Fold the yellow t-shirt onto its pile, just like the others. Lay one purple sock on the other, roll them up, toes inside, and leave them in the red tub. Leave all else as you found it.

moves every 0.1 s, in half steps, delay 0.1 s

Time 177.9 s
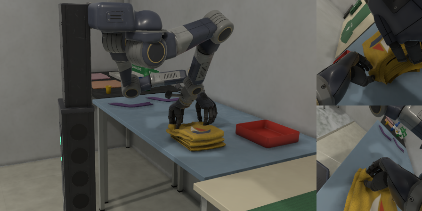C515 R522627637500600500455501589019t515531625i521566625m504563626r487563622l472565609e551514570 L555627654504600502449501586018t515471625i521438626m505438625r488435621l472435609e468590674

R502500493t501507499i500494499m500493499r500495500l500495500 L500500494t500494500i500507500m500505500r500504500l500506500
R502500493i500494500m500493499r500495500l500495500 L500500494t500494499i500508499m500505500r500504500l500506500
R502502493t500507499i500494500m500493499r500495500l500495500 L500500494t500493500i500509499m500505500r500504500l501506500
R500502494i500494500m500493499r500495500l500495500 L500500494t500492499i500509498m500505500r500504500l501506500
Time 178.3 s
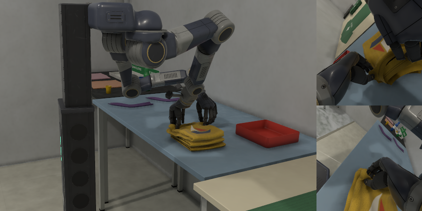C515 R522627636501600500455500589010t515534625i521561626m504558626r487557622l472558609e551514569 L556627653504600502449501586009t515467625i521444627m504444626r488440621l472443609e468590674

R500502494t500502499i500492499m500492498r500494500l500495500 L501500496m500506500r500504500l500506500
Ri500491499m500497498r500494500l500495500 Lt501495499m500506500r500504500l500505500
Ri500491499r500494499l500495500 Lt501493498i499504498m500502499r500506500
Ri500491498 Lt502480494i498510496m501504497r500508500
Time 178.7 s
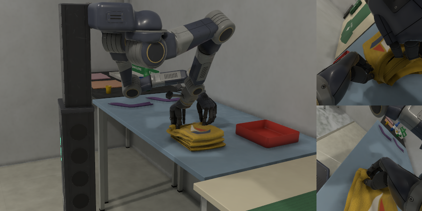C515 R522627635500600500455500589008t514532625i521557627m503554627r487551622l472552609e552514569 L556627653504600502449501586003t514467626i522448626m504449626r488445621l472450610e468590674

Rt501511497i499493497m501495498 Lt504468487i498516493m501507495
Rt503523492i498488494m501492497 Lt505461482i497521491m501510495
Rt504534486i498483492m501489496 Li499522490
Rt505535484i498481491m501489495
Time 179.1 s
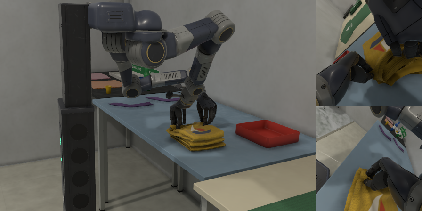C515 R522627635500600500455500589006t514533625i521554626m504554626r487548622l472549609e552514569 L556627653504600502449500586001t513464625i518448626m504449626r488453621l472451610e468590674

hold
Rt504534484i494483492m500488494 L499500496
Ri495482492
Ri497481491
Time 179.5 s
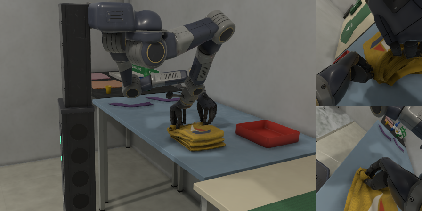C515 R522627635500600500455500589003t514535624i523553626m505554626r487548622l472549609e552514569 L556627653504600502449501586001t515464625i522448626m504449626r488453621l472451610e468590674

Ri500480491
Rt506534484m502488494
hold
Rt505534484
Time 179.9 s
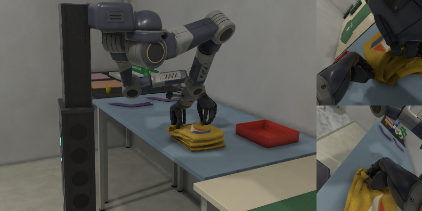C515 R522627635500600500455500589003t514536624i523553626m503554626r487548621l472549609e552514569 L556627653504600502449501586001t515464625i522448626m504449626r488453621l472451610e469590674

Ri495481492
hold
hold
Ri497480491m501487494
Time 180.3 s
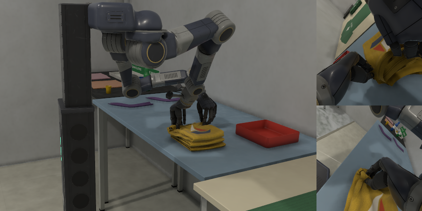C515 R522627635500600500455500589003t513536624i521554626m504554626r487548621l472549609e552514569 L556627653504600502449500586001t515464625i522448626m504449626r488453621l472451610e469590674

Ri498479491e511516489
hold
Rt505535484e509512489
Rm502487494
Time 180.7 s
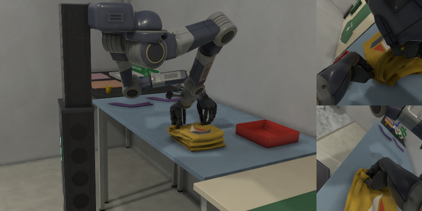C515 R522627635500600500455500589002t513536624i522553626m502554627r487548621l472549609e553516567 L556627653504600502449501586001t515464625i522448626m504449626r488453621l472451610e469590674

Re513518486
hold
Ri498479490e512518484
Rt506536483
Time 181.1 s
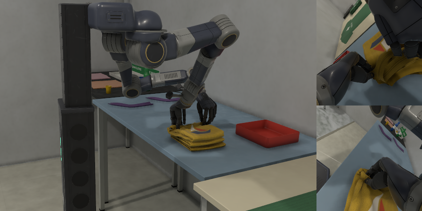C515 R522627635500600500455500589002t513536625i521553626m502553627r487548621l472549609e555518565 L556627653504600502449501586001t515464625i522448626m504449626r488453621l472451610e469590674

Re512522484
hold
R501498498e512518482 L499498498
R501490496 L499490498
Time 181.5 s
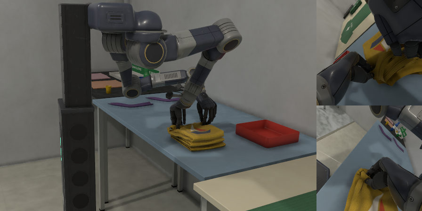C515 R522627635500600500455500589002t513536625i520553626m502553627r487548621l472549609e557521562 L556627653504600502449501586001t515464625i522448626m504449626r488453621l472451610e469590674

R503482495 L501480496
R500474494 L502472493
R500470492 L502468491
R503466489 L503466489
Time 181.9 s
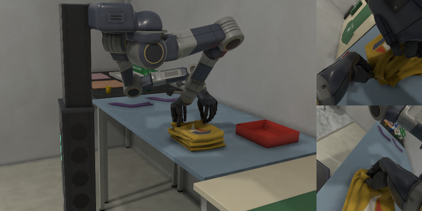C515 R523622634500600500455500589002t513536625i520553626m502553627r487547621l472549609e558520560 L557623652504600502449500586000t515464625i522448626m504449626r488453621l472451610e469589675

R504464486 L507464488e514482515
R506464484 L508462483
R509464481 L509464481
R510466476 L511466478
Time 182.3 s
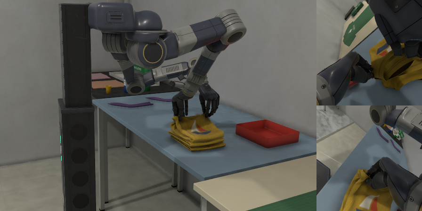C515 R524615632500600500455500589002t513536625i520553626m502553627r487547621l472549609e559514555 L558615649504600502449500586000t515464625i522448626m504449626r488453621l472451610e472586678

R510470476 L511470478
R508474477 L510474476
R507480479 L509478479
R508484483 L508482483
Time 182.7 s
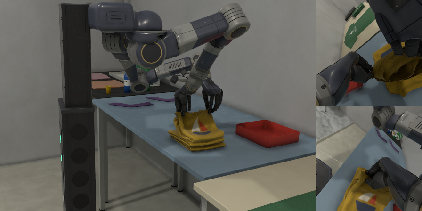C515 R527608627501600500455500589002t513536625i520553626m502553627r487547621l472549609e559509548 L561609645504600502449500586000t515464625i522448626m504449626r488453621l472451610e477584679

R504490486 L505488488
Li497522490
hold
R498498499
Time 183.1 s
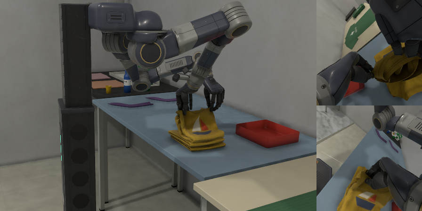C515 R528607625500600500455500589002t513536625i520553626m502553627r487547621l472549609e560508545 L562607643504600502449500586000t515464625i522448626m504449626r488453621l472451610e479583679

Lt505462482
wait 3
R497504503 L497504503
R494510508 L494510508
R491516513 L491516511
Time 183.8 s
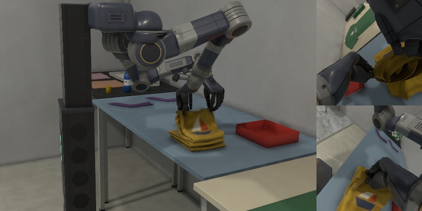C515 R528607625500600500455500589002t513536625i520553626m502553627r487547621l472549609e560508545 L562607643504600502449501586000t515464626i522449626m504449626r488453621l472451610e479583679

R490520515 L487520514
R488524518 L488524518
R489526520 L488526518
R488530518e502534522 L488528516
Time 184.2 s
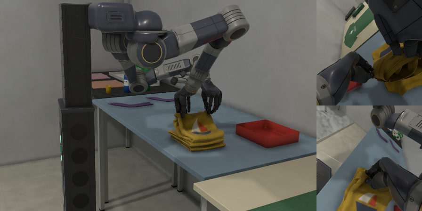C515 R526612629500600500455500589002t513536625i520553626m502553627r487547621l472549609e559511551 L560612647504600502449501586000t515464626i522449626m504449626r488453621l472451610e475585678

R490530517e502536520 L488530518
R490530515e500532521 L490532515
R491532513e498528521 L491532513
R493530510e497528519 L493528510
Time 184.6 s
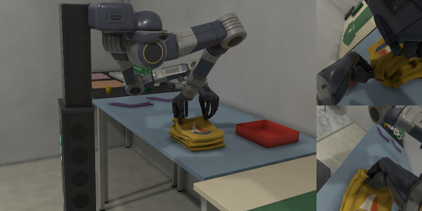C515 R524619634500600499455501589002t513536625i520553626m502553627r487547621l472549609e559517556 L558619651504600502449501586000t515464626i522449626m504449626r488453621l472451610e471588676

R494526508e498526515 L494524508
R495520504e498518509 L495520505502500499500
R497514503e500516506 L497516503e497500503
R496508501e501510502
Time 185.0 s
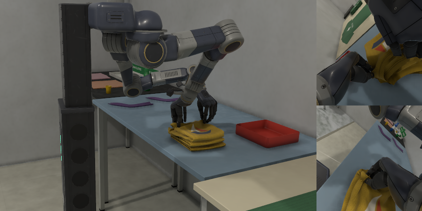C515 R523625636500600500455501589002t513536625i520553626m502553627r487547621l472549609e558522560 L557625654504600502449500586000t515464626i522449626m504449626r488453621l472451610e469590675

Re502508499 L498500499
Re501502498
hold
hold
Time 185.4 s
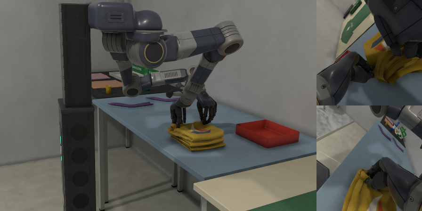C515 R523626636500600500455500589002t513536625i520553626m502553627r487547621l472549609e558523561 L556626654505600503449500586000t515464626i522449626m504449626r488453621l472451610e469589675

hold
Rt506530487i499483493m503490495r500502501l500503500 Lt504467485i498517492m501507495r499497501l499497500
Rt504512495i501500499m502502498r500508501l498512501 Lt502487494i499501498m500495498r500493500l497489501
Rt503493499i502513499m501513499r499519502l499520501 Lt501507499i500486500m500487500r500482501l499480501
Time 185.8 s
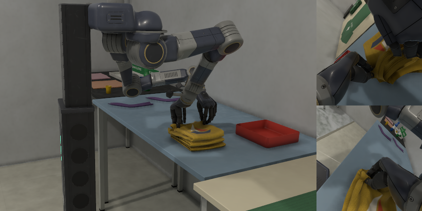C515 R523626636500600500455500589003t512536625i518554626m503554627r487548622l472550609e558523561 L556626654504600503449500586001t514464625i520447626m504448626r487452622l472450609e469589676

Rt503486500i503516500m501516499r500519500l500520500 Lt501515499i501483499m500485500r500481500l501479500
Rt502483500i502517499m501516498r501513499l501512499 Lt501519500i501483499m500485500r500486500l502486499
Rt501486500i501509499m501508499r501508499l501507499 Lt500512500r500491499
Rt500493500i500503499r501505499l501504499 Lt500504500i500497500r500495500l501497499
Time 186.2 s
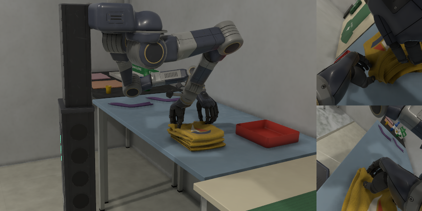C515 R523626636500600500455500589033t515523624i521571626m504571625r487568622l471571609e558523561 L556626654504600503449500586032t515477624i521429625m504431625r487432622l472428610e469589676

Rt500500501i500499500m500499501 Lt500499500m500499500
Rt500504500i499500500m500501500r500498500l501498500
Rt500509499i500498500m499500500l500496500
Rt500512498i500496499m500498499
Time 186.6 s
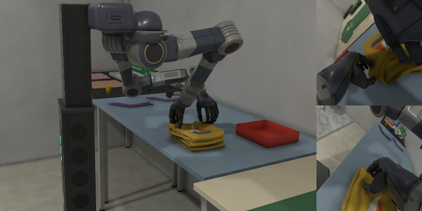C515 R523626636500600500455500589035t516522624i521572625m504572625r488570621l472573609e558523561 L556626654504600503449500586034t515478624i521429625m504428625r487429622l473426609e469589676

Rt500509499m500498500r500498500
Rl500499500
Rt500500501m500499500r500498500l500498500
R499496498t500498501i500500501r500498500
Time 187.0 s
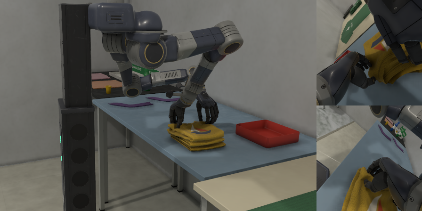C515 R523626636500600500455500589023t516532623i521568624m504571625r488568622l472570609e558523561 L556626654504600503449500586034t515478624i521429625m504429625r487429622l473426609e469589676

Rr500498500l500498500 L499496498
R497494497t500498500m500499500r500498500l500498500 L499492498
R497492497r500498500 L499490496
R498488499l501498500 L497488497
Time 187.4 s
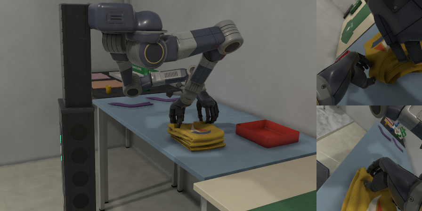C515 R523625636500600500455500589025t516529624i521569625m504570625r488565622l472567609e558522561 L556625654504600503449500586034t515478624i521429625m504429625r487429622l473426609e469589676

R498484499 L498484499
R499482496t500499501 L499482498
R499482496t500494501i500503500m500502501r500508500l500508500 L499482498
R497480497 L498480499
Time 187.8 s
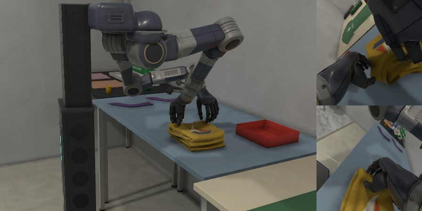C515 R523622636500600500455500589026t515528624i521569625m504569625r488564622l473566609e558520560 L556622654505600503449500586034t515478624i521429625m504429625r487429622l473426609e469588676

R497476497 L494476500501500498500
R497472497m500501500 L492472500505500495500
R495470497 L490468503504500493500
R497476497 L494476502
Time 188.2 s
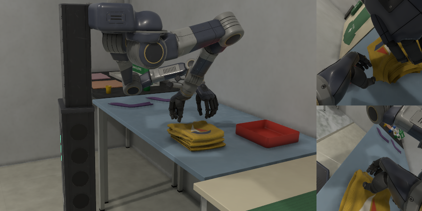C515 R522616636500600500455500589033t515523625i521571625m504571626r488572622l473574609e557516559 L555616654507600505449500586034t515478624i521429625m504429625r487429622l473426609e468588677

L498490499
R499498498
hold
Rt500502500i500499500m500499500r500499500l500499500 L498498499502500499500i500501500r500502500l500501500
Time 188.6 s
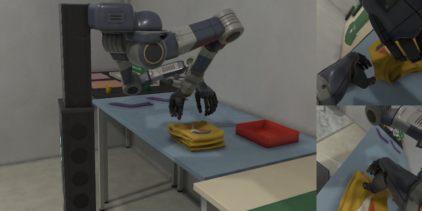C515 R522614636500600500455500589033t515523625i521571625m504572626r488572622l473574609e557513558 L555614655509600505449500586034t515478624i521429625m504429625r487429622l473426609e468587678

R498498501t500504500r500496500l500496500 L494498500499500498500t500499500r500504500l500504500
R497500503t500510498i500495499m500497499 L490500503497500497500t500491499i500505499m500502500
R497502505t500503500i500498500m500499500 L487502506495500495500t500497500i500503500m500504500
R498502509t500509498i500495499m500497499 L484504509492500494500t500493499i500504499m500502500
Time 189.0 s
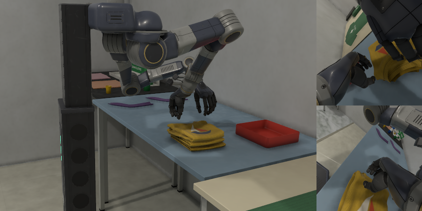C515 R522615637500600500455500589025t515529624i521569625m504570625r488569622l472570609e557514559 L554614656510599503449502586028t515474624i521431625m504429625r487432622l473429609e466588677

R497502513t500496500i500499500m500498500 L480506512492500492500t501485496i500509498m500505499
R497504513t500496500 L477506513490500493500t500499500i500501500m500501500
R497504513i500501501 L475506515490500493500t501494499i500503500m500503500
R497504513 L477506515489500491500t499510503i500495502m500499501
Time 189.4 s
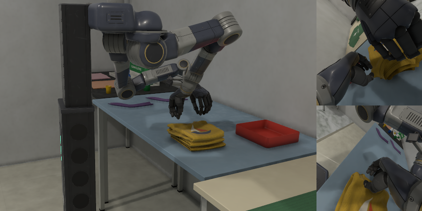C515 R522616640500600500455501589025t515527624i521567625m504568625r488568622l472570609e556515561 L550616659516599496449512585015t516466622i521437624m504433625r487432622l473430609e460592674

R497504511 L479506512489500491500i500497501
R499502511 L480506512492500492500
R498502509 L482504509493500496500
R498502507 L485502506495500495500e489500497
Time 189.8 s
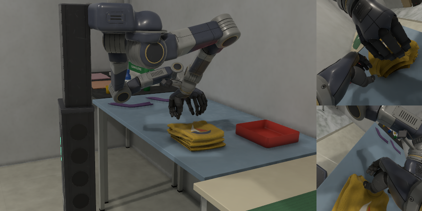C515 R522616643500600500455500589026t515526624i521567626m504568625r488568622l472570609e556517563 L545617662523597488450522584025t515473624i521433626m504433625r487432622l473430609e455595669

L491502505497500497500
R498500501
hold
hold
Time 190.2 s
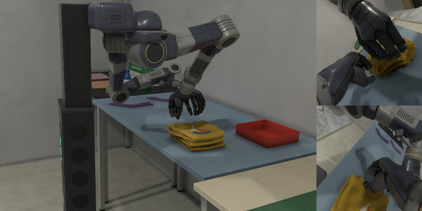C515 R522617645500600500455500589026t515526624i521567626m504567625r488568622l472570609e555518564 L544618663524596486451525583026t515473625i521433626m504433625r487432622l473430609e453595668

hold
R499500498 L501500496499500502500
R499504498498500499500 L502502491
R499508498493500496500 L504506491497502505500
R498510499493500496500 L505508488496502507500
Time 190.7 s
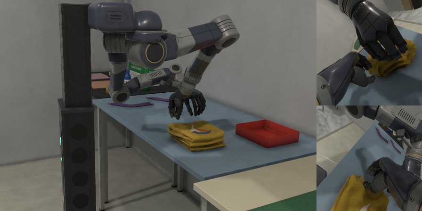C515 R522617645501600499455501589026t515526624i521567626m504567625r488568622l472570609e555518565 L544618662523596485450525583026t515473625i521433626m504433625r487432622l473430609e453595669

R498512499493500496500 L505510488498502507500
R499516496493500496500 L505512488497502505500
R498516499495500497500 L504514491
R497520497496500499500 L502514493499500502500
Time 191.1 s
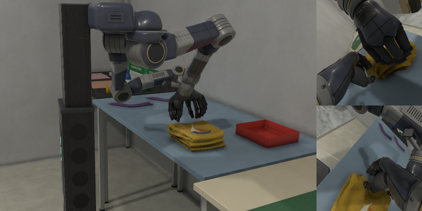C515 R522621644504600493455508589026t515526624i521567626m504567625r488568622l472570609e552518569 L546621660518597482451524584026t515473625i521433626m504433625r487432622l473430609e456595670

R499522496498500499500 L502516493
R499520496 L500518494
R499518496 L498518494
R499518498 L499518496
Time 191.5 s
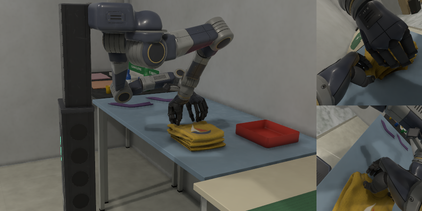C515 R522625644505599490455511589026t515526624i521567626m504567625r488568622l472570609e551521572 L546625659517597481450524583026t515473625i521433626m504433625r487432622l473430609e457595669

R499516498 L499514498
R499512496 L499510498
Rt500500501
hold
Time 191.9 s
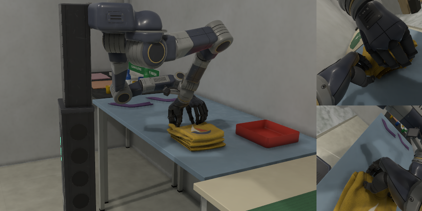C515 R522629644505599491456510589026t515526624i521567626m504567625r488568622l472570609e551523572 L546628659517597481450524583026t515473625i521433626m504433625r487432622l473430609e457596668

hold
Rt500501500 L499502498
R499504496t500505500i500495500m500497500r500496500l500496500 Lt500495500i500505500m500505500r500505500l500504500
Rt500506500i500494500m500496501r500495500l500495500 Lt500494500i500506500r500506500l500505500
Ri500494500r500495500l500495500 Lt500494500i500506500m500506500r500506500
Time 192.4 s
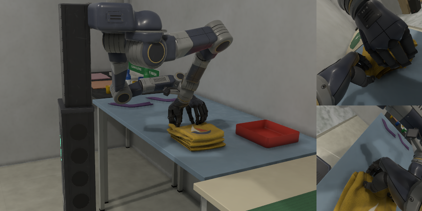C515 R522629644505599490456511589025t515527625i521567626m504567625r488567622l472569609e551523572 L546628659517597481450525583025t515473625i521433626m504433626r487433622l473430609e457596668

Rt500506500i500494500m500495500r500495500l500495500 Lt501494500i500507500m500506500r500506500l500505500
Rt500502499i500494499m500494499r500495500l500495500 Lt501494499i500508499m500506499r500506500l500505500
Ri500494499m500494499r500495500l500495500 Lt501493499i500509499m500506499r500506500l500505500
Ri500494500m500495500r500495500l500495500 Lt501493499i500506499m500506500r500506500l500505500
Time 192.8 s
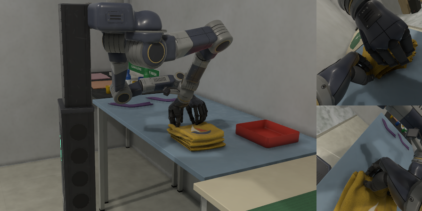C515 R522628644505599490456511589016t515529625i521559626m504561625r488561622l472562609e551523572 L546628659517597481450525583014t514469625i521438627m504440626r487441622l472437609e457596668

Rm500495500r500495500l500495500 Li500503499r500506500l500505500
Rt500502500i500495500m500495500r500495500l500495500 Lt501494499m500505500r500506499l500505500
Ri500494499m500495500r500495500l500495500 Lt501498500m500506500r500506499l500505500
Ri500494499m500495500r500495500l500495500 Lm500506500l500505500
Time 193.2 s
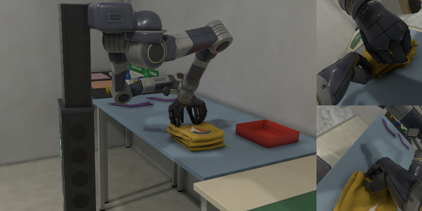C515 R522629644505599490456511589011t515528625i521553626m504555625r488555622l472556609e551523572 L546628659517597481450525583008t514465625i521439627m504446626r487449622l472443609e457596668

Ri500495499m500495500r500495500l501495500 Lm500506499l500505500
Rm500495500r500495500l501496500 Lt502485495i499510497m500503497r500500501
Rt500511498i499497499m500498499 Lt504473490i499516495m501506496
Rt502524493i498491496m500496497 Lt505465484i498520492m501507495
